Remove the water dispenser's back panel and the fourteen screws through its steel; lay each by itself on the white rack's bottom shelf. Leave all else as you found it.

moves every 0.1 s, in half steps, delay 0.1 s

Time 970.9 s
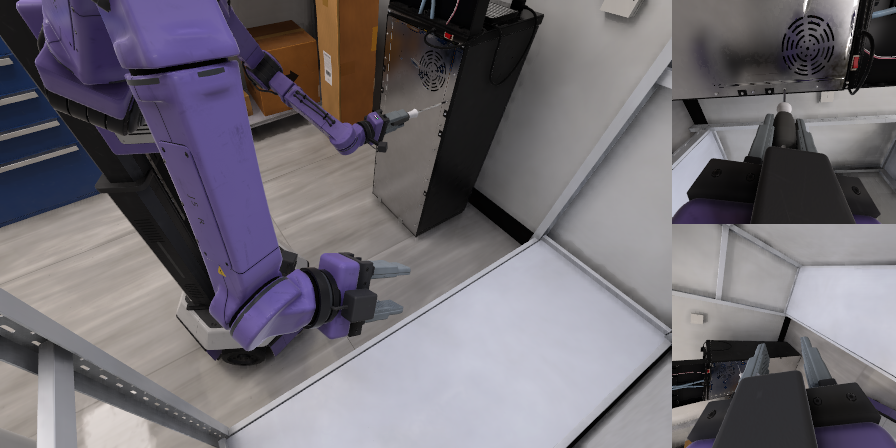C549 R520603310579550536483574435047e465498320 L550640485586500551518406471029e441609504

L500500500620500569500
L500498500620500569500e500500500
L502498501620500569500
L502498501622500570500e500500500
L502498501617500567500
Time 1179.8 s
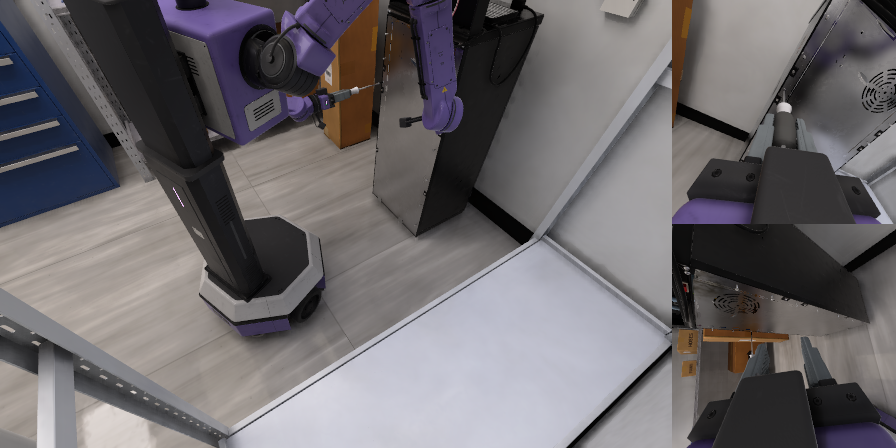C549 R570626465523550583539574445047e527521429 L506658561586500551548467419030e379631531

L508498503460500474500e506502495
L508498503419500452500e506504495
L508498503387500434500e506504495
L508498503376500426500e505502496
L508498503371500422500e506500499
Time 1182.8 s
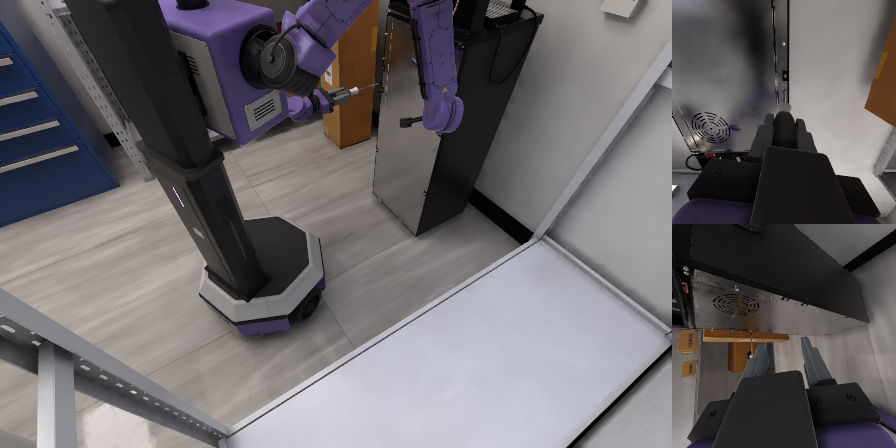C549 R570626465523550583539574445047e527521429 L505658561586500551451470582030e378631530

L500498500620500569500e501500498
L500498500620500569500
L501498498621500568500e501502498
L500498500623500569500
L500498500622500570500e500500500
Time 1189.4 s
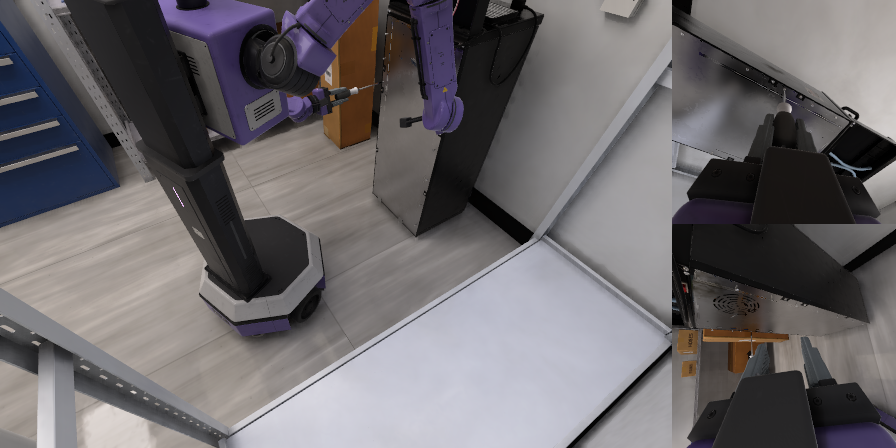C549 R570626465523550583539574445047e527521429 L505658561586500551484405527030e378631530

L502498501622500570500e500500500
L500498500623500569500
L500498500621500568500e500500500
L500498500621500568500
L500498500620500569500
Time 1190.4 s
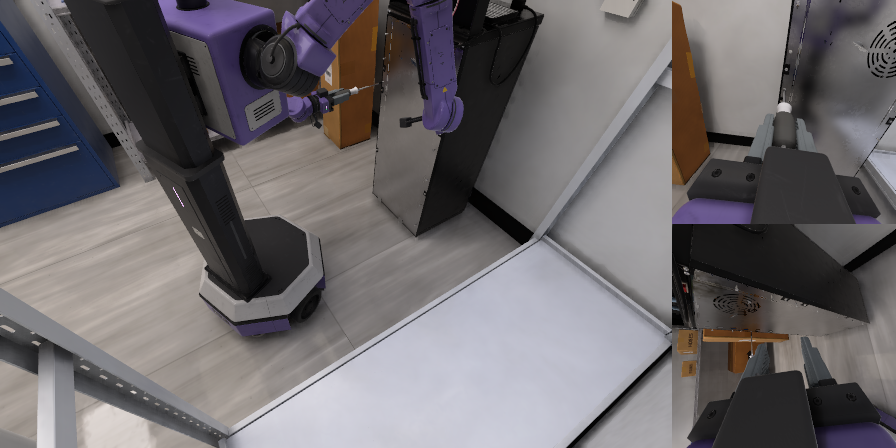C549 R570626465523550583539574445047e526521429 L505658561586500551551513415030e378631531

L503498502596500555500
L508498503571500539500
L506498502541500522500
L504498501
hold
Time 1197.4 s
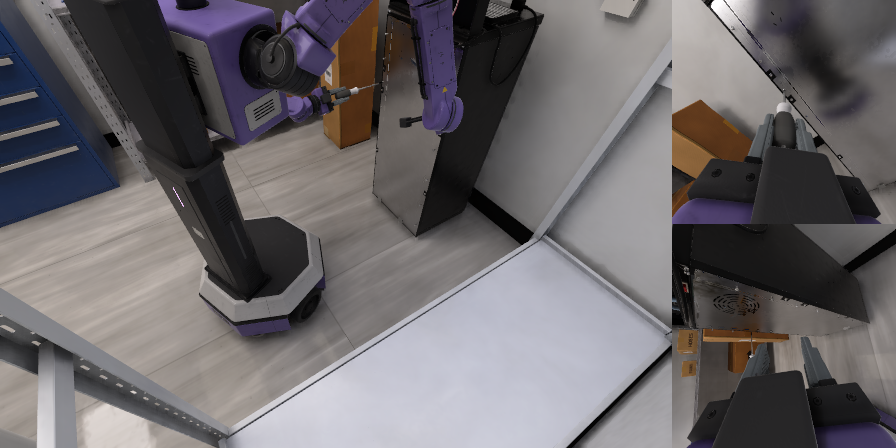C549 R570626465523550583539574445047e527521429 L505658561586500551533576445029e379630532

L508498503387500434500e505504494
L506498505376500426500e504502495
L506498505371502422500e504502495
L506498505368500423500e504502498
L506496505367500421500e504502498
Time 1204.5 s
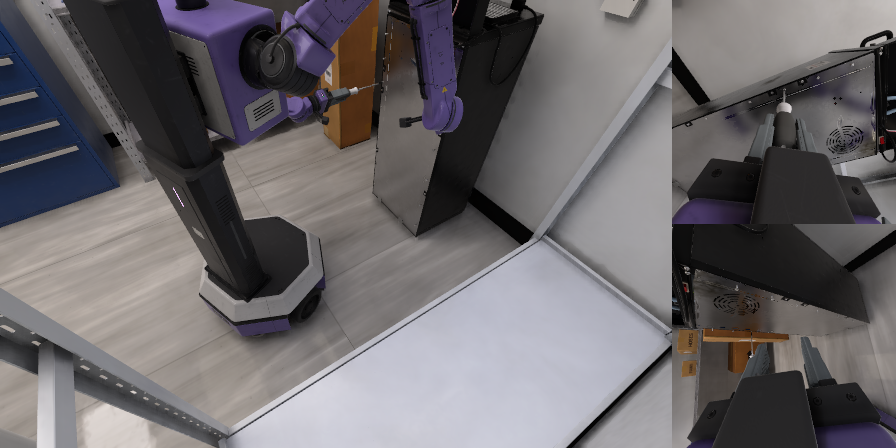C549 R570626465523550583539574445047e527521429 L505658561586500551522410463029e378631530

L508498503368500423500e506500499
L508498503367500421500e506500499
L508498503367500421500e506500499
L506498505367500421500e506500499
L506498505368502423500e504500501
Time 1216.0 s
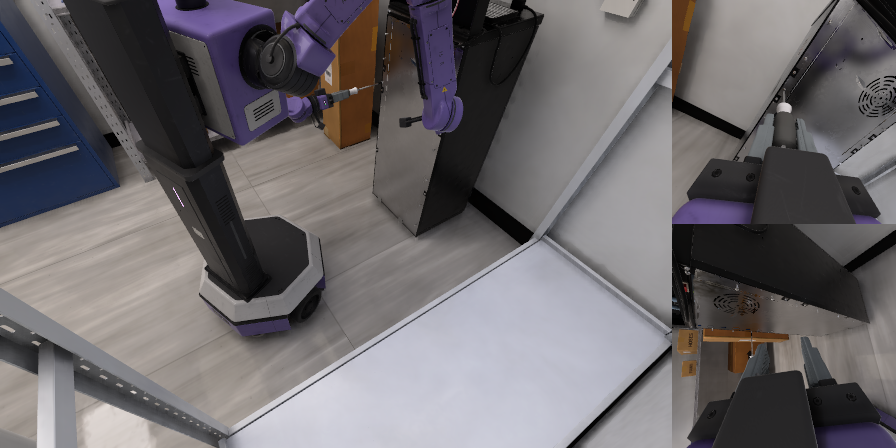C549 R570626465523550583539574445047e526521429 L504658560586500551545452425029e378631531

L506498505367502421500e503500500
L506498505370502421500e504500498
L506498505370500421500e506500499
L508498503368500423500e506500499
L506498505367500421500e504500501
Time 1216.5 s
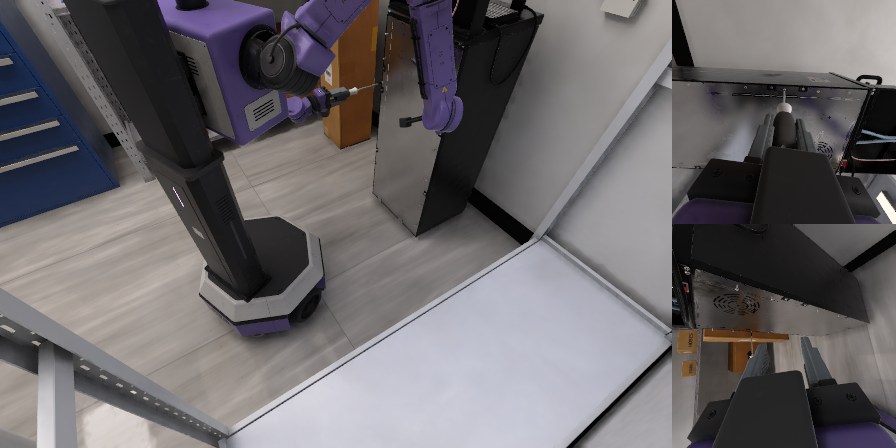C549 R570626465523550583539574445047e526521429 L504658560586500551502400496029e378632530

L506498505368502420500e504500501
L506498505368502420500e506500499
L506498505368500423500e504500498
L506496505368500423500e506500499
L508498503367500421500e506500499
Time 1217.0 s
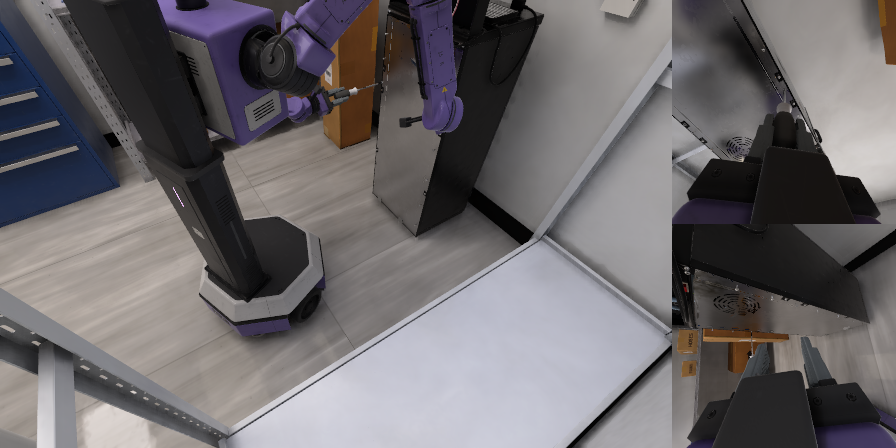C549 R570626465523550583539574445047e526521429 L504659560586500551457445572030e377632530

L506498505367500421500e504500501
L506498505367500421500e504500501
L506498505368502423500e504500501
L505498504376500426500e503500500
L502498501416500449500
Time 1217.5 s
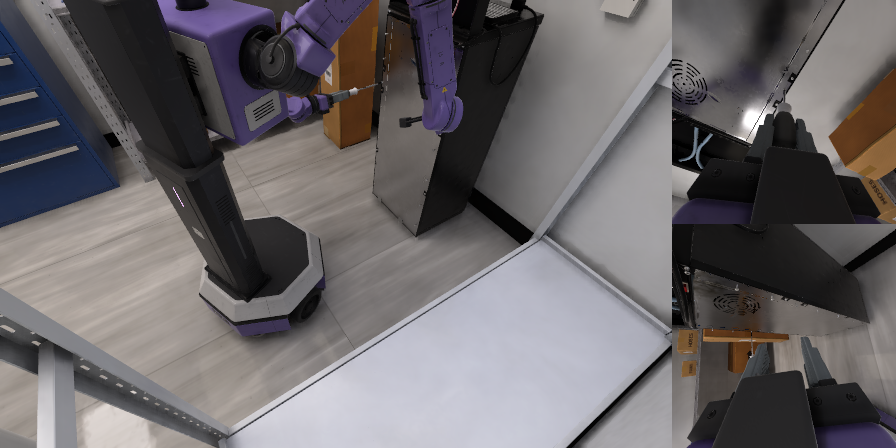C549 R570626465523550583539574445047e526521429 L504658560586500551454544577029e377632530

L498498499460500476500
L497498498503500500500
L498498499530500517500
L498498499561500534500e498500499
L500498500587502550500
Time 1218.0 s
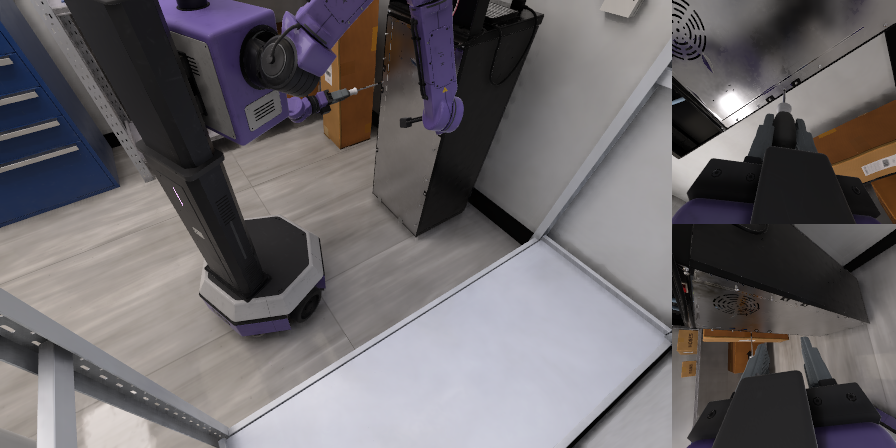C549 R570626465523550583539574445047e526521429 L504658560586500551463570561029e377632530

L500498500606502562500e498500499
L500498500617500567500
L500498500620500569500
L500498500620500569500e502498501
L500498500620500569500
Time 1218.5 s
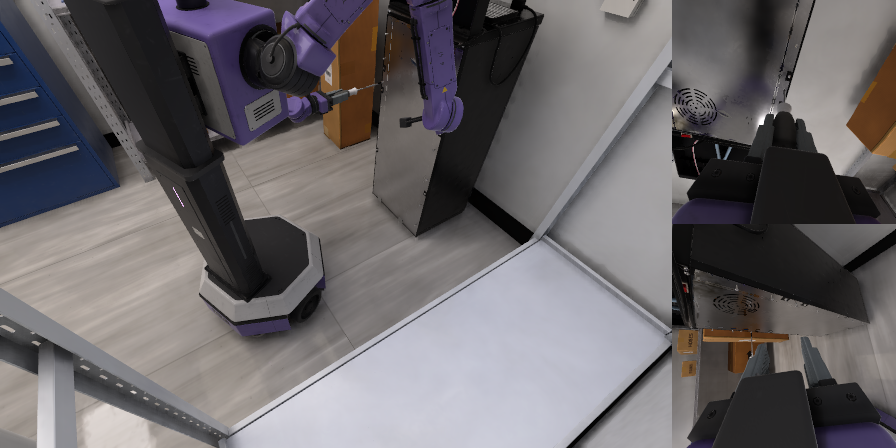C549 R570626465523550583539574445047e527521429 L504658560586500551449498586029e377632530

L500498500620500569500e501500498
L500500500623500569500
L500498500622500570500e500500500
L500498500622500570500
L500498500620500569500e500500500
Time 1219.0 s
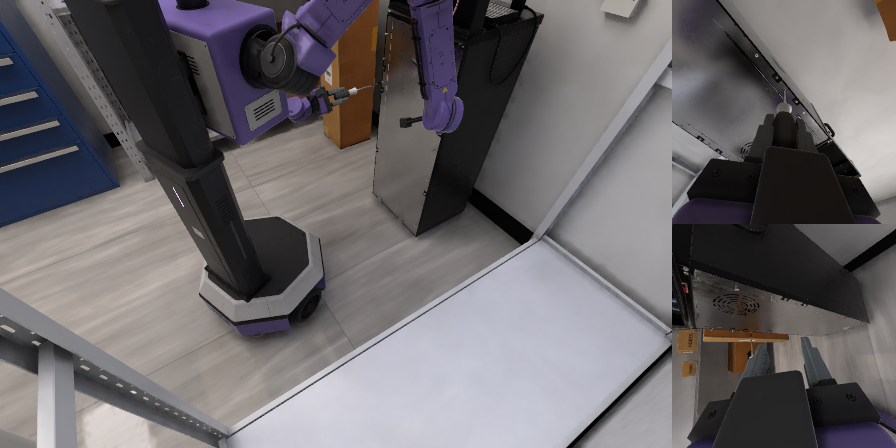C549 R570626465523550583539574445047e527521429 L504658560586500551471417548029e377631530

L500498500620500569500
L500498500621500568500e500500500
L500498500621500568500
L500498500623500569500e502500501
L500498500622500570500
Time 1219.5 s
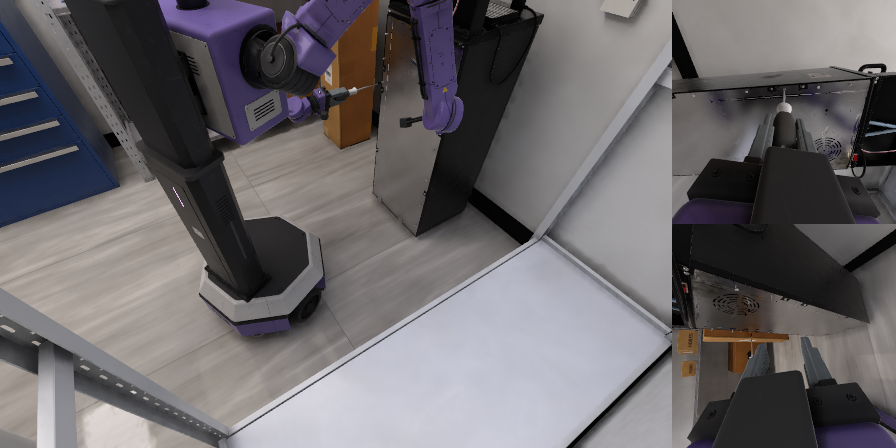C549 R570626465523550583539574445047e527521429 L504658560586500551518406470029e377631531

L500498500622500570500e502500501
L500498500620500569500
L500498500620500569500e500500500
L500498500620500569500
L500498500620500569500e502500501
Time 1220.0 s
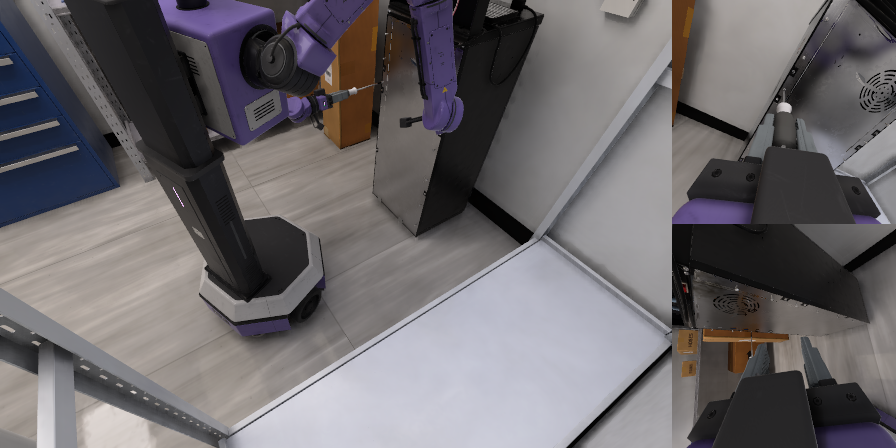C549 R570626465523550583539574445047e527521429 L504658560586500551550475417029e377631531

L500498500623500569500
L503498500617500567500e502500501
L504498501596500555500
L508498503571500539500
L506498502541500522500
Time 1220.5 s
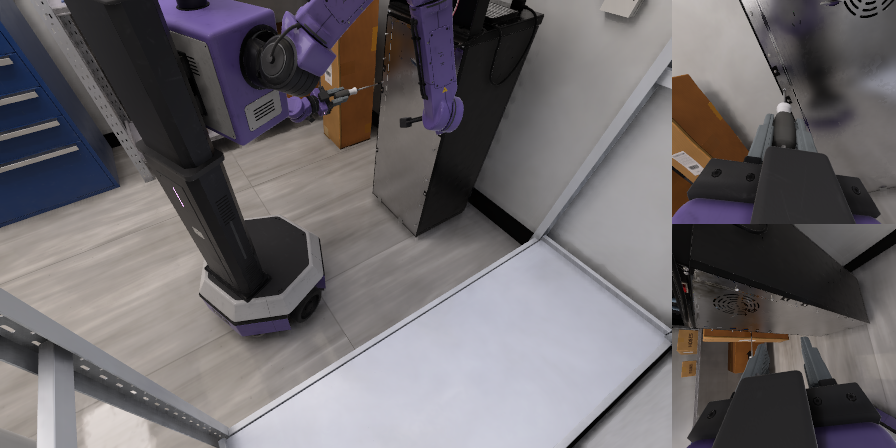C549 R570626465523550583539574445047e526521429 L504658560586500551540562432029e377631532

hold
hold
hold
hold
hold
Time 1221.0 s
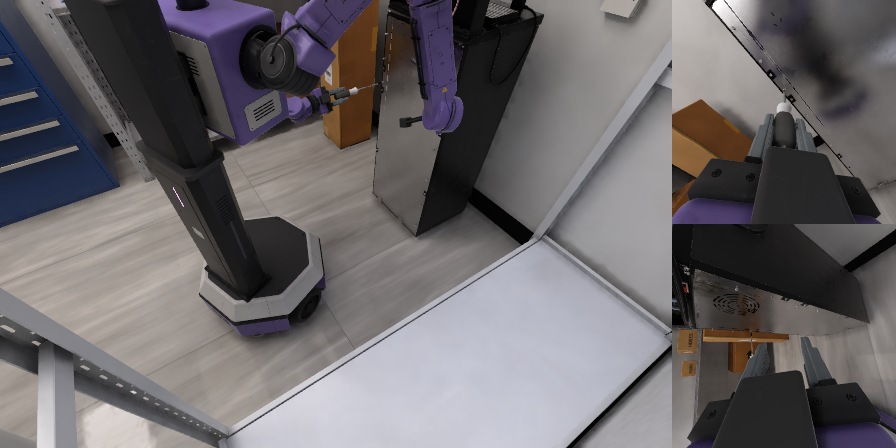C549 R570626465523550583539574445047e526521429 L504658560586500551533577445029e378631532

L505498504461500475500e502500497
L506498505421500453500
L506498505389502432500e504502495
L506498505376502426500e504502495
L506498505371502422500e504502495
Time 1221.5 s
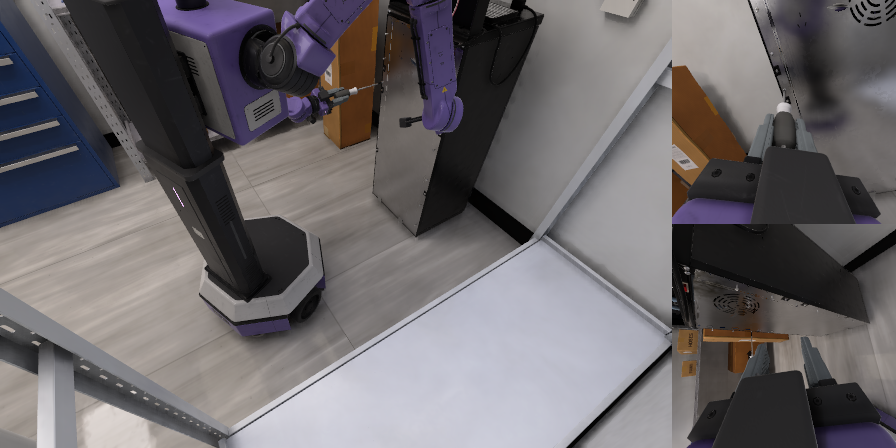C549 R570626465523550583539574445047e526521429 L504658560586500551547540421029e378631532

L506498505368500423500e504500498
L506498505368502423500e503500500
L506498505367502421500e503500500
L506498505367502421500e503500500
L506498505367502421500e503500500
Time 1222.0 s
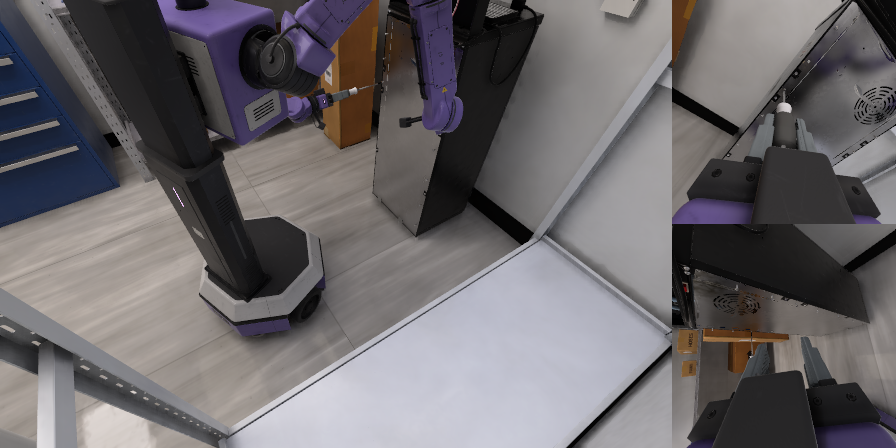C549 R570626465523550583539574445047e527521429 L504658560586500551542443429029e378631531

L508498503368500423500e504500501
L508498503368500423500e506500499
L508498503368500423500e506500499
L506498505368502420500e503500500
L506498505368502420500e504500501
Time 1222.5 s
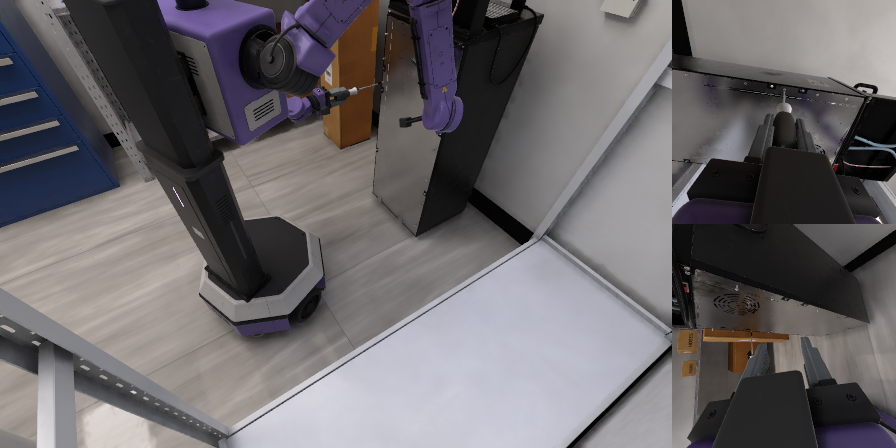C549 R570626465523550583539574445047e526521429 L504658560586500551497400505029e378632530

L506498505368502420500e504500501
L506496505368502423500e504498501
L508496503368502423500e506500499
L508496503368500423500e506500499
L508498503367500421500e506500499
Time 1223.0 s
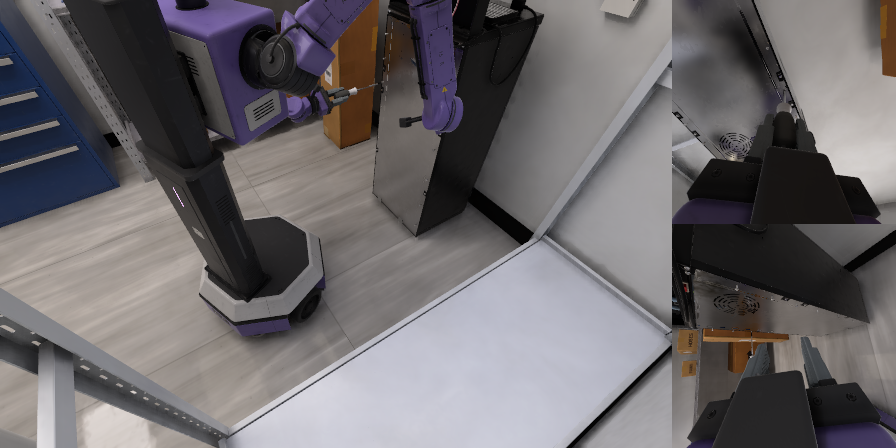C549 R570626465523550583539574445047e527521429 L504658560586500551455454576029e377632530

L506498505367500421500e504500501
L506498505368502420500e504500501
L506498505368502420500e504500501
L505498504376500426500e504500501
L502496501416500449500
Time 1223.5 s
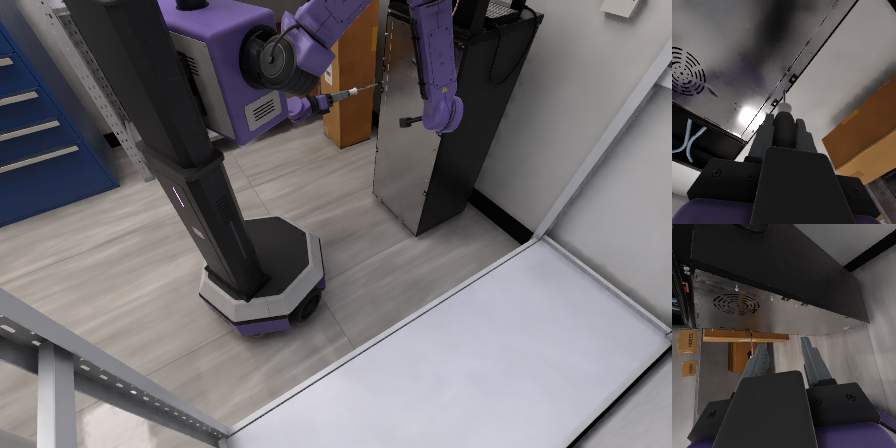C549 R570626465523550583539574445047e526521429 L504659560586500551457552573029e377632529

L497496498462500478500
L497498498503500500500
L498498499528500515500
L498498499560500533500e498500499
L500498500587500550500
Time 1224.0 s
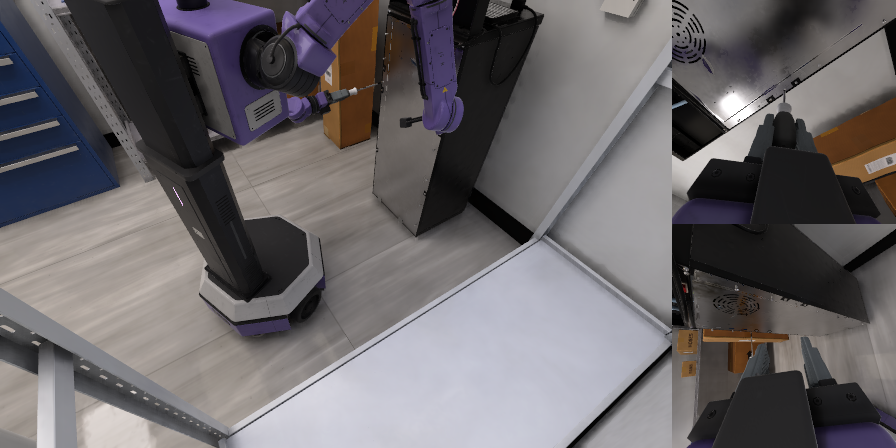C549 R570626465523550583539574445047e526521429 L504658560586500551462567563029e377632530

L500498500608500563500e498500499
L500498500617500567500
L499498502620502569500e500498500
L499498502620502569500
L500498500620500569500e500500500
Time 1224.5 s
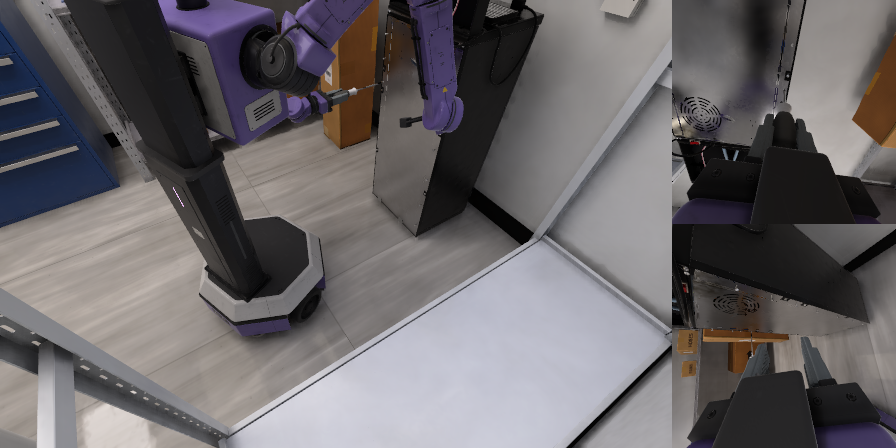C549 R570626465523550583539574445047e526521429 L504658560586500551449489585029e377632530

L500498500621500568500
L500498500621500568500e502502501
L500498500622500570500
L500498500622500570500e500500500
L500498500622500570500
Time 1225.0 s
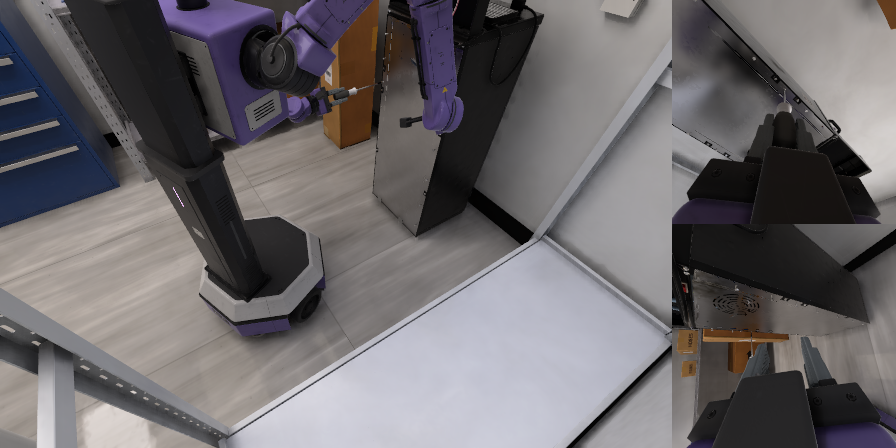C549 R570626465523550583539574445047e526521429 L504658560586500551476412542029e377632530

L500498500621500568500e502498501
L500498500621500568500
L500498500621500568500e501500498
L500498500623500569500
L500498500622500570500
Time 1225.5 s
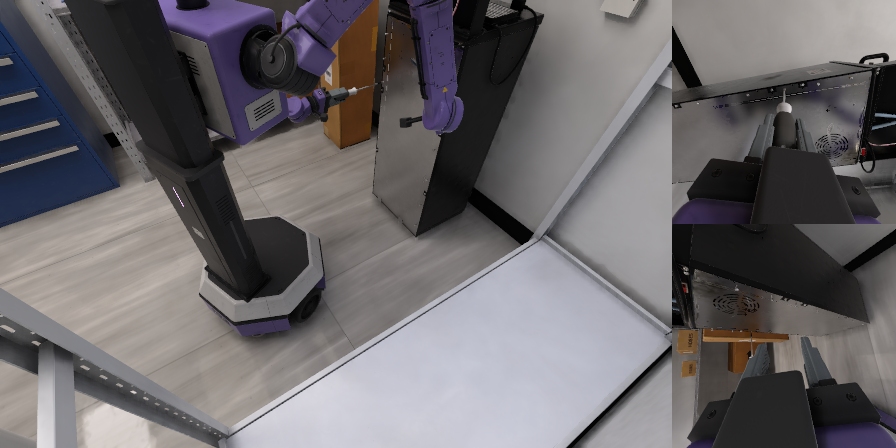C549 R570626465523550583539574445047e527521429 L503658560586500551522410462029e377631531

L501498498622500570500e502500501
L501498498620500569500
L500498500620500569500e501500498
L500498500620500569500
L500498500620500569500e502500501
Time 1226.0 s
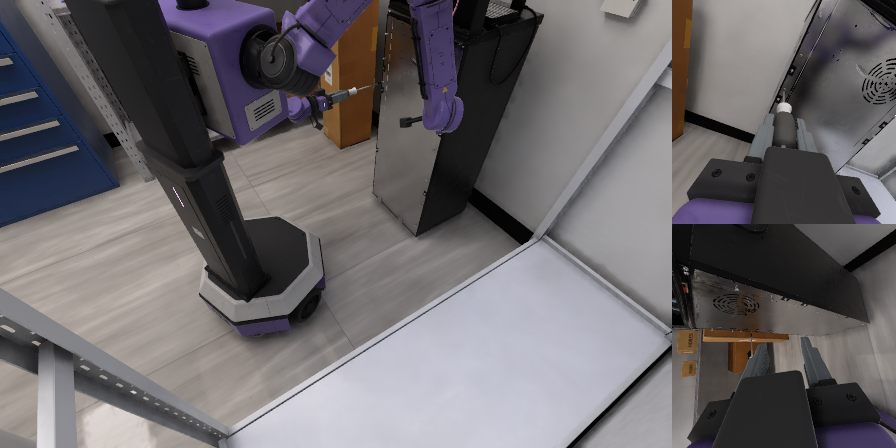C549 R570626465523550583539574445047e527521429 L503658560586500551551485415029e377631531

L500498500621500568500
L500498500617500567500e502500501
L504498501596500555500
L508498503571500539500
L506498502541500522500
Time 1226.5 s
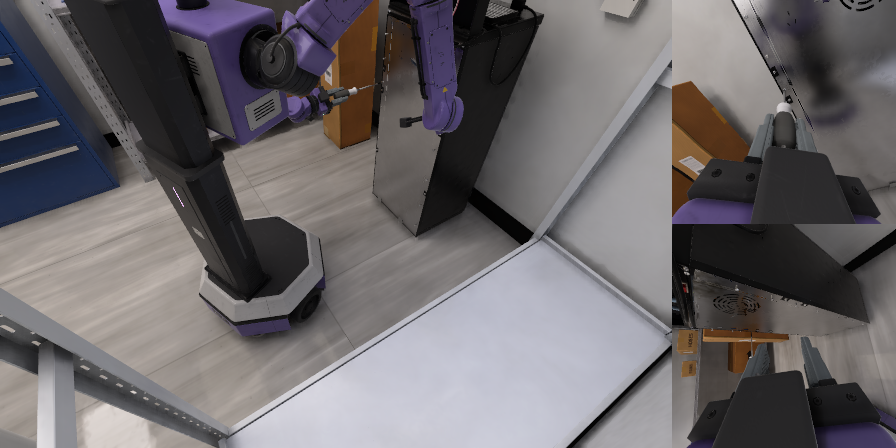C549 R570626465523550583539574445047e527521429 L504658560586500551538566436029e377631532

hold
L503498502508500503500
hold
hold
hold
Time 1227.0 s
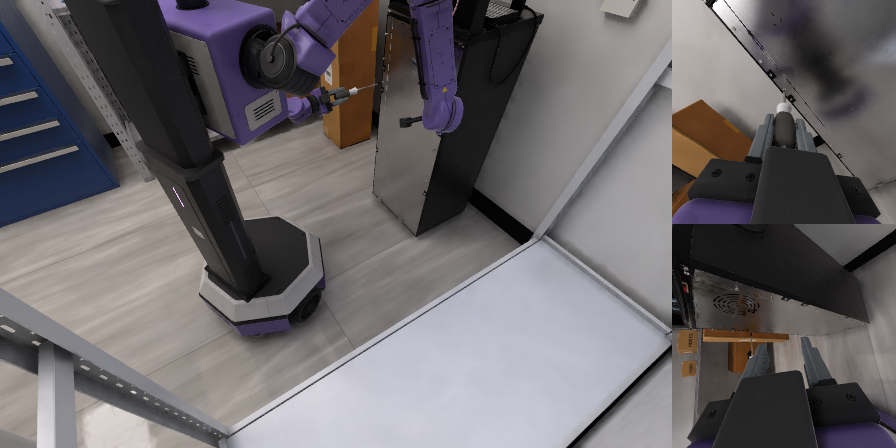C549 R570626465523550583539574445047e527521429 L504658560586500551533577445029e378630532

L505498504460500476500e502502497
L506498505421500453500
L506498505390500433500e505504496
L506498505376500426500e505502496
L506498505371502422500e504502495
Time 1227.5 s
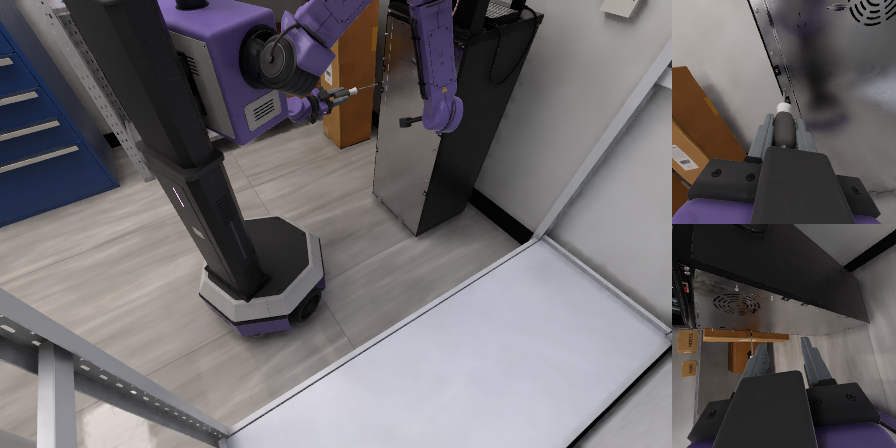C549 R570626465523550583539574445047e527521429 L504658560586500551547541422029e378631531

L506496505368502423500e504500498
L506496505368500423500e504500498
L506496505376500426500e506500499
L506498505409500445500e504500501
L506498505447500467500
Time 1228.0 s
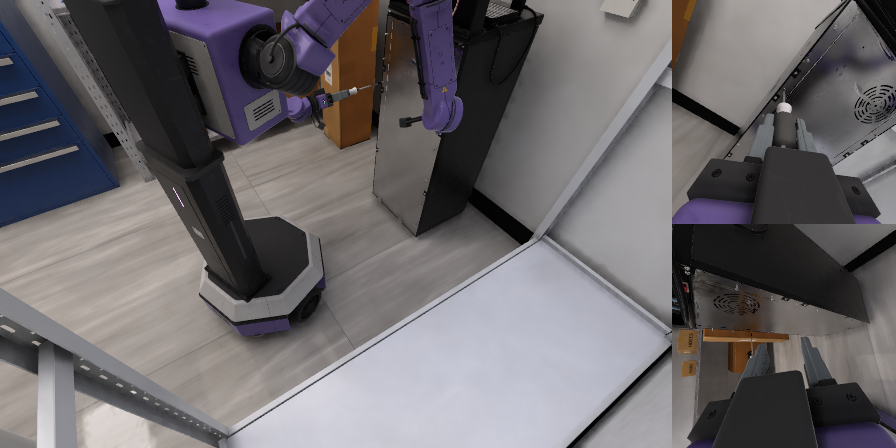C549 R570626465523550583539574445047e527521429 L504658560586500551543446428030e377631531

L506498505
hold
hold
hold
L499498502
L491498496
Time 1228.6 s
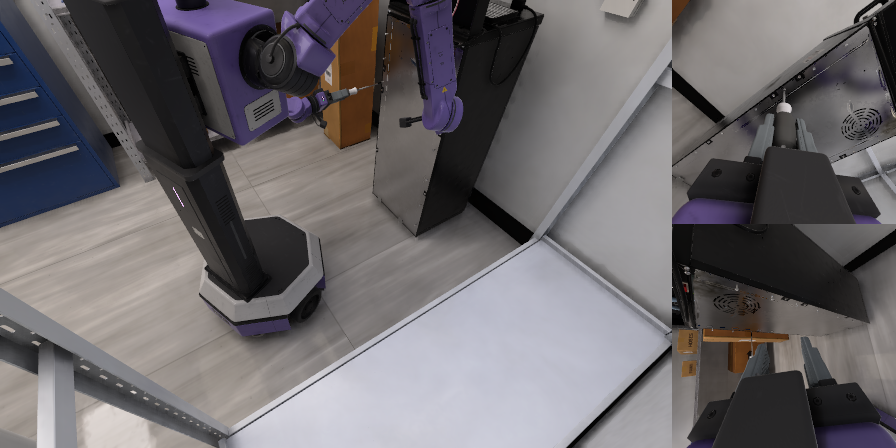C549 R570626465523550583539574445047e527521429 L504658560586500551537432437029e377631531

L472498485
L455498473506500502500
L460500476539500521500e460502494
L477498488577500543500e476502495
R499500502 L492500497606500562500e492500497
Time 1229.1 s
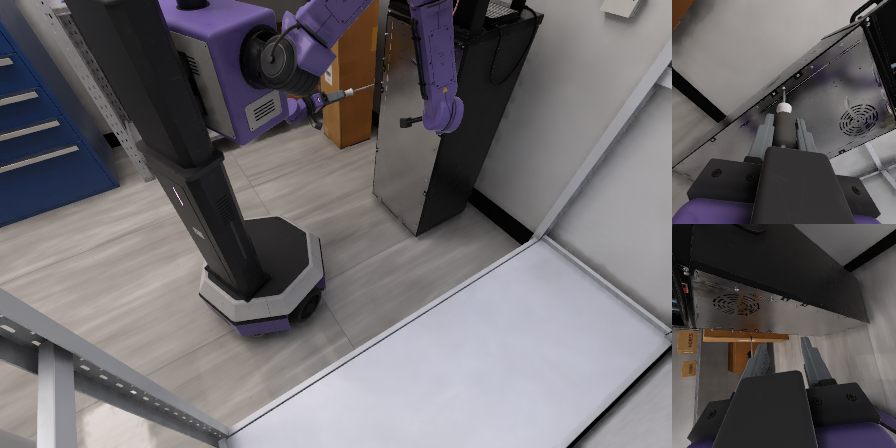C549 R570626465523550583539574445047e527521429 L499658557586500551539436434029e372631531

L499500502613500566500e499500502
R500500500 L502500501585500549500
L502498501551500529500
hold
hold
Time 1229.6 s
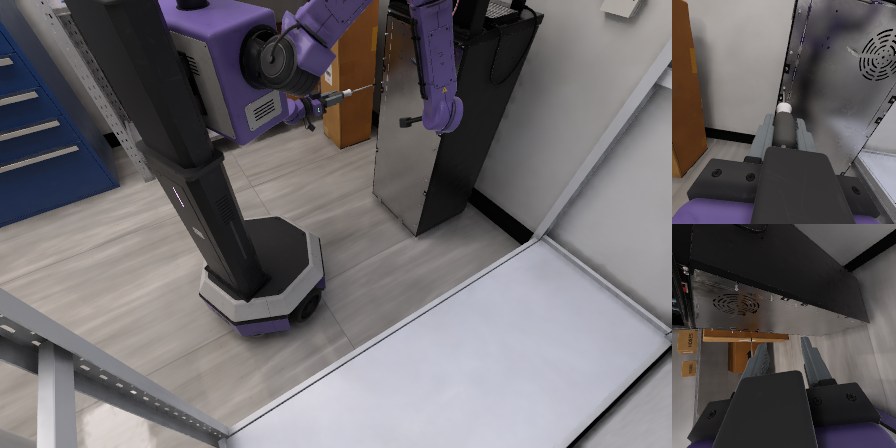C549 R570626465523550583539574445047e526521429 L498658557586500551551502414029e371631531

hold
hold
L498500499
R500508500e500508500 L498508499e501510498
R500522500e500522500 L498524499e501524498
R500542500e502540501 L500542500e501540498
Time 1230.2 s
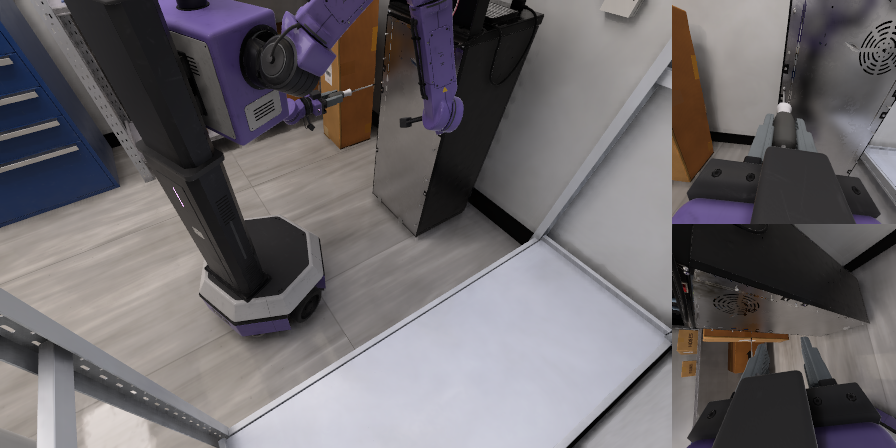C549 R570626465523550583539574445047e527521429 L498658557586500551551505414029e371631531

R500558500e506556499 L500558500e504552498
R500566500e507562500 L500566500e504556498
R500564500e506560499 L500562500e503556500
R498558499e500556500 L500556500e502556501
R498558499e500556500 L500556500e502556501
